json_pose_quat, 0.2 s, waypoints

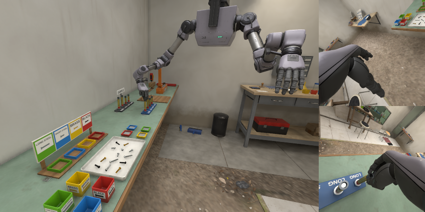R 375 -432 121, -1 -1 -100, 46 89 -1, 11, tips 14 34 124, 22 60 125, 5 59 125, -12 41 57, -27 39 52. L 592 424 353, 0 0 -100, -100 0 0, 96, tips 15 12 123, 26 -105 124, 5 -106 125, -16 -106 122, -40 -102 103. Base. Camera 1376 327 464, -81 -50 -31, -53 85 2
{"right": {"position": [0.375, -0.432, 0.121], "rotation": [0.006, -0.238, -0.971, 0.005], "gripper": 0.011, "thumb": [0.014, 0.034, 0.124], "index": [0.022, 0.060, 0.125], "middle": [0.005, 0.059, 0.125], "ring": [-0.012, 0.041, 0.057], "little": [-0.027, 0.039, 0.052]}, "left": {"position": [0.592, 0.424, 0.353], "rotation": [0.001, 0.707, -0.707, 0.000], "gripper": 0.096, "thumb": [0.015, 0.012, 0.123], "index": [0.026, -0.105, 0.124], "middle": [0.005, -0.106, 0.125], "ring": [-0.016, -0.106, 0.122], "little": [-0.040, -0.102, 0.103]}, "base": [0.000, 0.000, 0.000]}

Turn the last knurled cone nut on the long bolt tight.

{"right": {"position": [0.374, -0.431, 0.120], "rotation": [0.002, -0.465, -0.886, 0.004], "gripper": 0.000, "thumb": [0.016, 0.045, 0.120], "index": [0.022, 0.055, 0.123], "middle": [0.005, 0.054, 0.122], "ring": [-0.011, 0.041, 0.057], "little": [-0.027, 0.040, 0.051]}, "left": {"position": [0.592, 0.425, 0.353], "rotation": [0.000, 0.707, -0.707, 0.000]}}
